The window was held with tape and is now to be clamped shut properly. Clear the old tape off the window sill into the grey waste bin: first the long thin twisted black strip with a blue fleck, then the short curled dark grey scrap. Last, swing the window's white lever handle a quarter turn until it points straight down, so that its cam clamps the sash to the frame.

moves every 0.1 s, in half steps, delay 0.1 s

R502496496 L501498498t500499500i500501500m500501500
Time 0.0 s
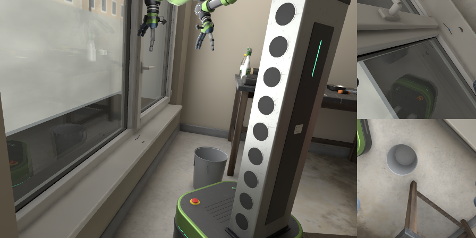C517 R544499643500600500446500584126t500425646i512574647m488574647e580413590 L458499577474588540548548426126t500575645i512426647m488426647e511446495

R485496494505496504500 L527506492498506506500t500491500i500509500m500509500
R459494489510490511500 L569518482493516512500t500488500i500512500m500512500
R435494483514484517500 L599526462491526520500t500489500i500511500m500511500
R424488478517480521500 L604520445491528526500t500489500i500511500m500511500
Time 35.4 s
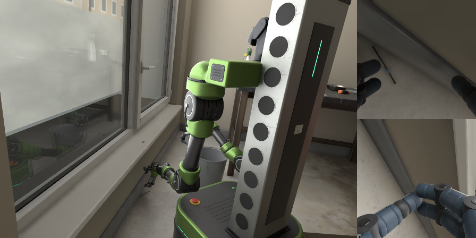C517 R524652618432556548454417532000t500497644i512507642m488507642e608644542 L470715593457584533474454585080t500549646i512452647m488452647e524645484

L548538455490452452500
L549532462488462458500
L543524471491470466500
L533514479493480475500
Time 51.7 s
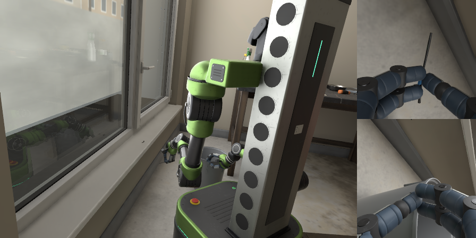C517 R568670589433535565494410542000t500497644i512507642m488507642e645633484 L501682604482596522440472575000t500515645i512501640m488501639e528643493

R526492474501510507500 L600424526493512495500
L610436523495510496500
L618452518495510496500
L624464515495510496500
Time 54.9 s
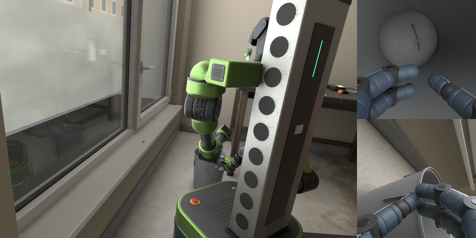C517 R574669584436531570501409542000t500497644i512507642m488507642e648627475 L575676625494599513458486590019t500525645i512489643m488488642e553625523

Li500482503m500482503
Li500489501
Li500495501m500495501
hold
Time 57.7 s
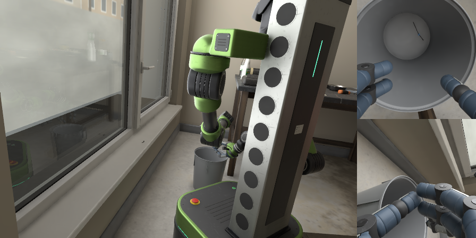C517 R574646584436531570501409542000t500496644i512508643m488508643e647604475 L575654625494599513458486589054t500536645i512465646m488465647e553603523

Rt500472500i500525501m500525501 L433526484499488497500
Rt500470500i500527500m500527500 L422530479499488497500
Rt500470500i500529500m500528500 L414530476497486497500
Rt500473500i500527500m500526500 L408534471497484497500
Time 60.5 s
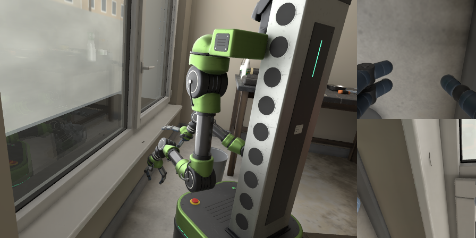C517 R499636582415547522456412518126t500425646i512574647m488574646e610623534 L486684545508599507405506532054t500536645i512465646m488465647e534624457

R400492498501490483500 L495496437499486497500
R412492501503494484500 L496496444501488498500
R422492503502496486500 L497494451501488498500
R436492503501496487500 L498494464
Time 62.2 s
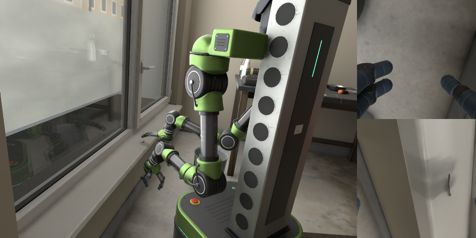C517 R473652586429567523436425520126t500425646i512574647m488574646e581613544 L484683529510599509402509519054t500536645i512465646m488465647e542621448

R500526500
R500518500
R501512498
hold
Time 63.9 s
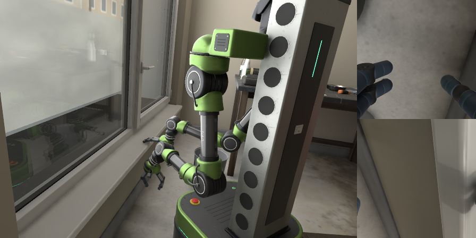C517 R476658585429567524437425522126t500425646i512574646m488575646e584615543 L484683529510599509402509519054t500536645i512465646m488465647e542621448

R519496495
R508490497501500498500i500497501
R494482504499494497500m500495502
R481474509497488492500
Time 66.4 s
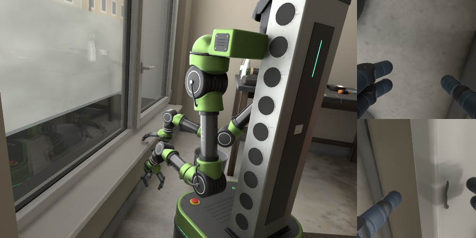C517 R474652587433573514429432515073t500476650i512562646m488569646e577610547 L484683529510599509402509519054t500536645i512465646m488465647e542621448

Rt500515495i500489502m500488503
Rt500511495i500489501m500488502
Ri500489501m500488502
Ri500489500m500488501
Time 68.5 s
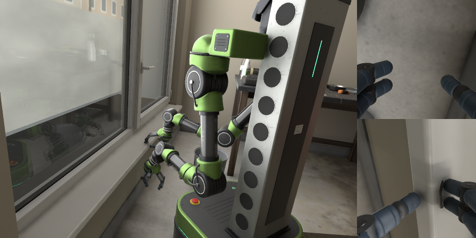C517 R473651587433573515429431515026t500496643i512539648m488538648e576610547 L484683529510599509402509519054t500536645i512465646m488465647e542621448

R504500500t500501500m500492499
R503500499
R503500499
R503500499
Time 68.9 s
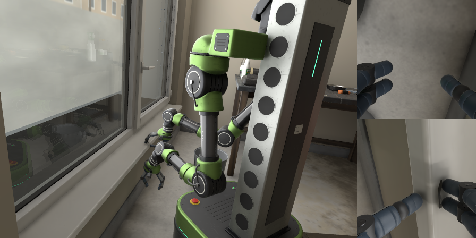C517 R473651587433573514429431515022t500498641i512537648m488536648e576610547 L484683529510599509402509519054t500536645i512465646m488465647e542621448

R503498499
hold
R503498499
R503498499t500499501i500496499m500494499
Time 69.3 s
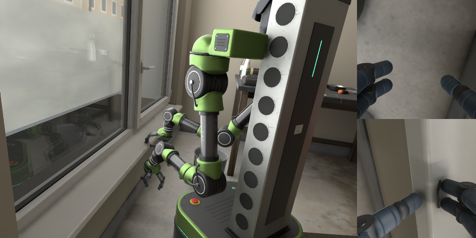C517 R473650587433573514429431515021t500498641i512536648m488535648e576610547 L484683529510599509402509519054t500536645i512465646m488465647e542621448

Ri500495499m500493499
R503496499i500494499m500492499
Rt500500501i500494500
Ri500494500m500493499
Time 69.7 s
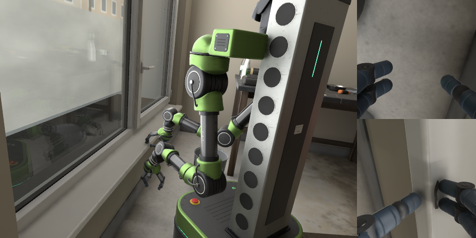C517 R474650587433573514429432515019t500497642i512532647m488532647e576610547 L484683529510599509402509519054t500536645i512465646m488465647e542621448

R500498500m500493499
R500498500i500495499
R502498501m500493499
hold
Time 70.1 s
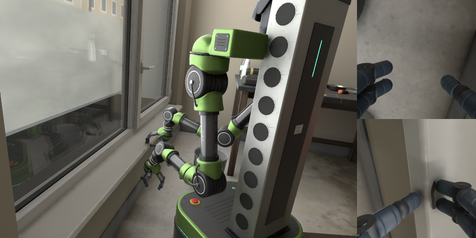C517 R473649587433573514429432515016t500497643i512529647m488529647e576610547 L484683529510599509402509519054t500536645i512465646m488465647e542621448

hold
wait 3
R501498498
hold
R501496498
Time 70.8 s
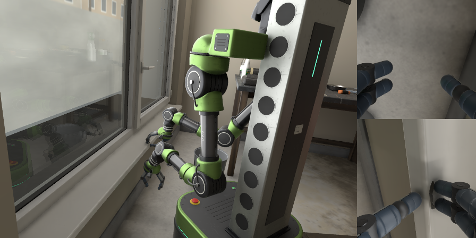C517 R474649587433573514429432515014t500497643i512528647m488528647e576610547 L484683529510599509402509519054t500536645i512465646m488465647e542621448

R502496501i500497500m500495499
R502496501i500495499m500493499
R502496501i500494499
R500496500i500494498m500493498
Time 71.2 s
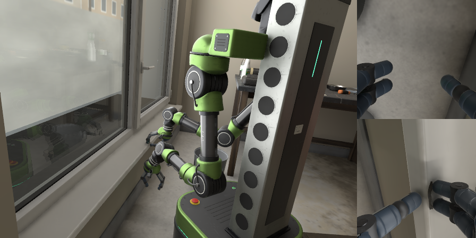C517 R474649587433573514429432515012t500497643i512526647m488526647e576610547 L484683529510599509402509519054t500536645i512465646m488465647e542621448

R500496500i500494499m500493498
Rm500493498
R503496499i500495499
Rm500495499
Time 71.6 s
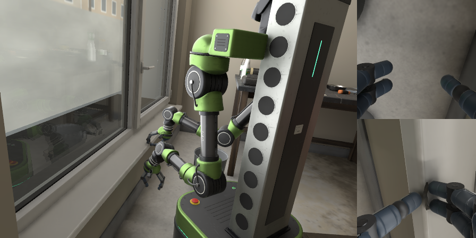C517 R474648587433573514429432515007t500497643i512521646m488521646e576610547 L484683529510599509402509519054t500536645i512465646m488465647e542621448

Ri500495499m500495499
R500498500i500496499
R500496500
hold
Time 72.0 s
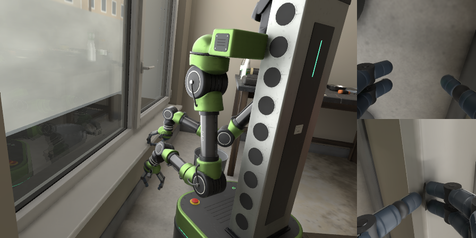C517 R474648587433573514429432515005t500497643i512518645m488518645e576610547 L484683529510599509402509519054t500536645i512465646m488465647e542621448

hold
Ri500497499m500497499
Ri500496499m500495499
Ri500495498m500494498
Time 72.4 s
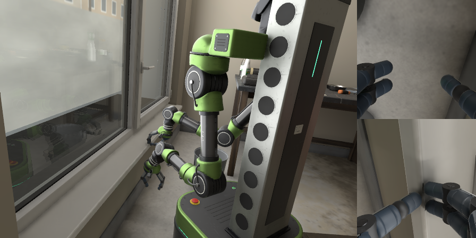C517 R474648587433573514429432515003t500497643i512516645m488517645e576610548 L484683529510599509402509519054t500536645i512465646m488465647e542621448

Ri500495498m500494498
Ri500495498m500494498
Rm500494498
Rm500494498
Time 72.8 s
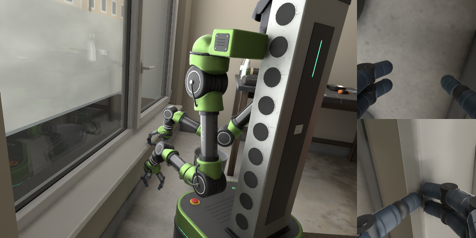C517 R474647587433573514429432515000t500497643i512514643m488514644e576610548 L484683529510599509402509519054t500536645i512465646m488465647e542621448

Rt500500499
R503500499
hold
R503498499t500501499
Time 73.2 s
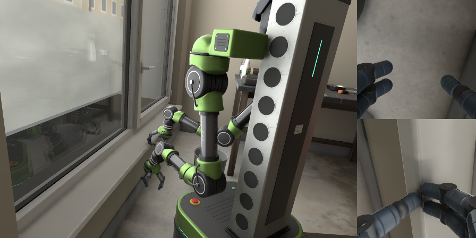C517 R474647587433573514429431515000t500496642i512513643m488513644e576610548 L484683529510599509402509519054t500536645i512465646m488465647e542621448

Rt500502499
hold
R500496500
hold
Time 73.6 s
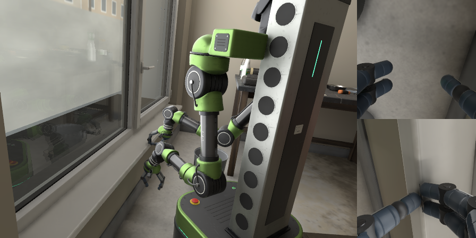C517 R474647587433573514429432515000t500496642i512512643m488513644e576610547 L484683529510599509402509519054t500536645i512465646m488465647e542621448

R500496500
R500494500t500501501
hold
R500494500t500502501
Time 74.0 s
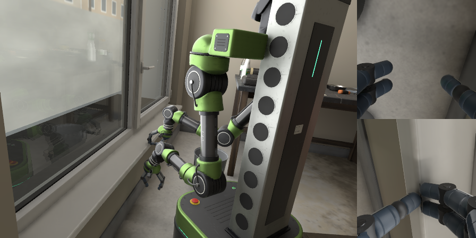C517 R474646587433573514428432515000t500496643i512512643m488511643e576610548 L484683529510599509402509519054t500536645i512465646m488465647e542621448

R503496499t500504500
Rt500505499
Rt500505497
R500498500
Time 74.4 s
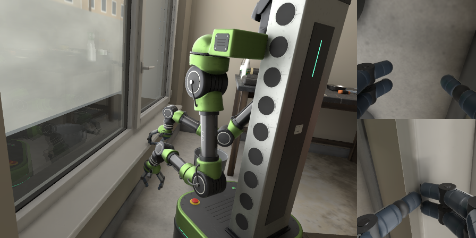C517 R474646587433573514428432515000t500497644i512512643m488511643e576610548 L484683529510599509402509519054t500536645i512465646m488465647e542621448

hold
R506496502500502500500
R534494512502512505500
R567492522502524510500
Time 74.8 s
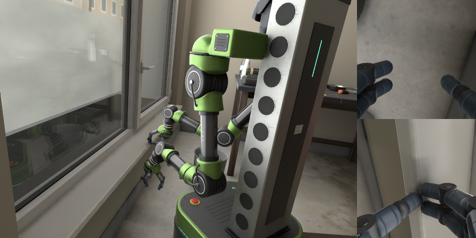C517 R474646587433573515429432516000t500497643i512512643m488511643e576610548 L484683529510599509402509519054t500536645i512465646m488465647e542621448

R598496531504532511500
R611502535501532507500
R619510538501532503500
R623514538500532500500
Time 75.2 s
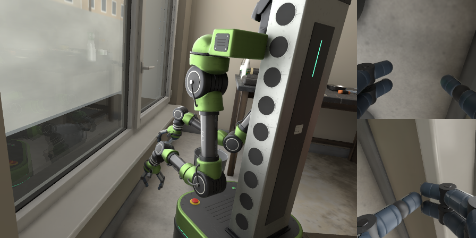C517 R490645593433569527436428526000t500497643i512512643m488511643e588616544 L484683529510599509402509519054t500536645i512465646m488465647e542621448

R625516539500532500500
R625516539498532499500
R623516538498532499500
R623516538499532497500
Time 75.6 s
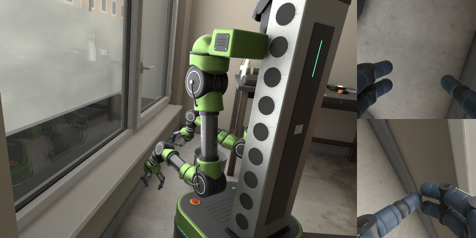C517 R509648599439570538441428537000t500497643i512512643m488511643e602621540 L484683529510599509402509519054t500536645i512465646m488465647e542621448

R624518536501532498500
R625518539501532498500
R623516538499532497500
R623516538499532497500
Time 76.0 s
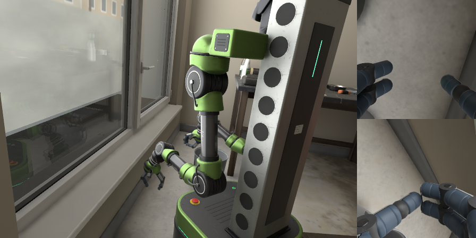C517 R533651607449570549450429549000t500497643i512512643m488511643e614624534 L484683529510599509402509519054t500536645i512465646m488465647e542621448

R623516538499532497500
R623518538499534497500
R623516538500532500500
R619518538501532498500
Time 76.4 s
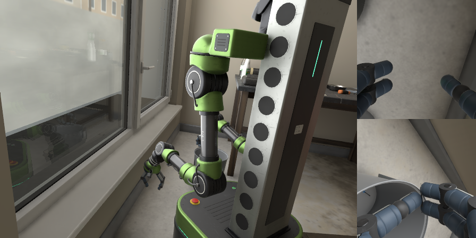C517 R552654613458571556458430557000t500497643i512512643m488511643e621624528 L484683529510599509402509519054t500536645i512465646m488465647e542621448

R604530536501528498500
R582542533499524497500
R553556529498516499500
R530562526500510500500
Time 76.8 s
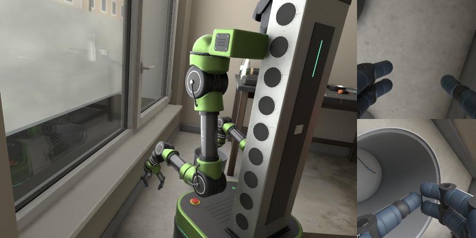C517 R570659620468572562468430564000t500497643i512512643m488511643e624624523 L484683529510599509402509519054t500536645i512465646m488465647e542621448

R510568522
R501568518
R493566517
R493566517
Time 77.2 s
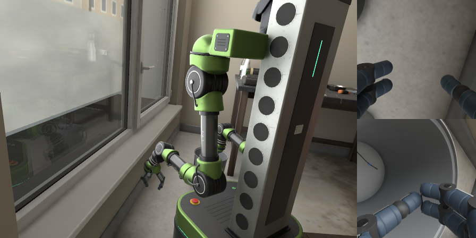C517 R574672624471572563470431566000t500497643i512512643m488511643e624624524 L484683529510599509402509519054t500536645i512465646m488465647e542621448

R491566516
R494562515
R496542509
R498520504
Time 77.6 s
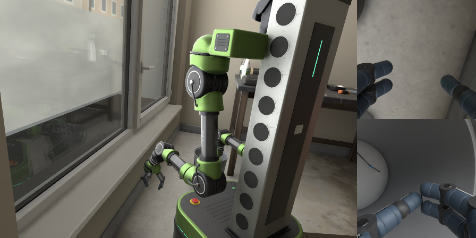C517 R572683627471572563470431566000t500497643i512512643m488511643e622624526 L484683529510599509402509519054t500536645i512465646m488465647e542621448

hold
hold
Rt500503498i500498499m500498499
Rt500501500i500499500m500499500
Rt500499500i500501500m500501500
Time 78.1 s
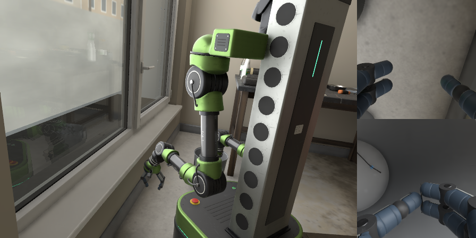C517 R572685627471572563470430565000t500497643i512512643m488511643e622624527 L484683529510599509402509519054t500536645i512465646m488465647e542621448

Rt500498500i500502500m500502500
Rt500497500i500504500m500504500
Rt500496500i500505500m500505500
Rt500480501i500515502m500514502
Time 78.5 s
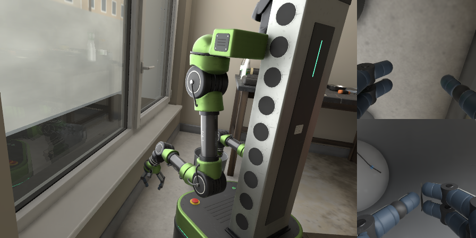C517 R572685627471572563470430565002t500495643i512514643m488513644e622624527 L484683529510599509402509519054t500536645i512465646m488465647e542621448

Rt500476502i500523503m500523503
Rt500471502i500529503m500529503
Rt500477501i500520502m500520501
Rt500485500i500509500m500509500
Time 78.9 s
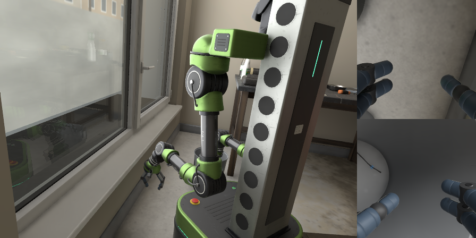C517 R572685627471572563470430565056t500467646i512540647m488539647e622624527 L484683529510599509402509519054t500536645i512465646m488465647e542621448

Ri500500499m500501500
Ri500497500m500499500
Ri500498500
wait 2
R502472494497498501500
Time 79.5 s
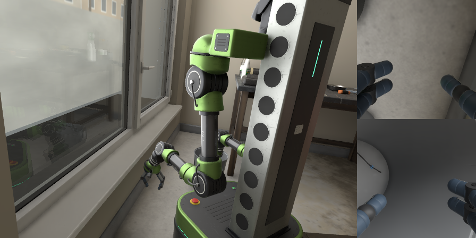C517 R572685627471572563470430565070t500457646i512543647m488543647e622624527 L484683529510599509402509519054t500536645i512465646m488465647e542621448

R505446489495494502500
R506424485491492505500
R507418483491490505500
R506418485491490505500
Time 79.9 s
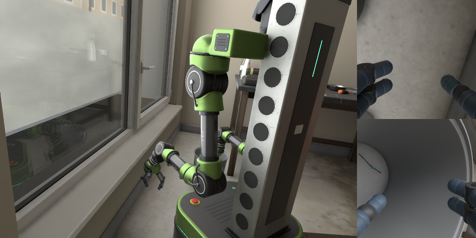C517 R573678626469573561469432567070t500457646i512543647m488543647e623624526 L484683529510599509402509519054t500536645i512465646m488465647e542621448

R506418485491490505500
R506418485491492505500
R506422485491492505500
R505446489
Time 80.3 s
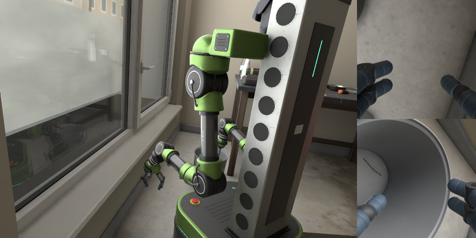C517 R574662623463575554468435569070t500456646i512543647m488543647e622624527 L484683529510599509402509519054t500536645i512465646m488465647e542621448

R502472494
hold
hold
hold
R473464506506492507500t500491500i500508500m500508500
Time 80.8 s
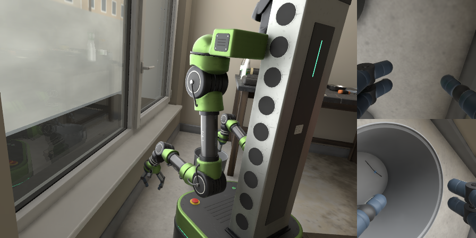C517 R574657622461576552467436569070t500456646i512543647m488543647e622624528 L484683529510599509402509519054t500536645i512465646m488465647e542621448

R447428512514484513500t500483500i500517500m500516500
R424400519519478517500t500478500i500519500m500523500
R420394520521478518500t500479500i500521500m500520500
R417394521520478519500t500486500m500513500
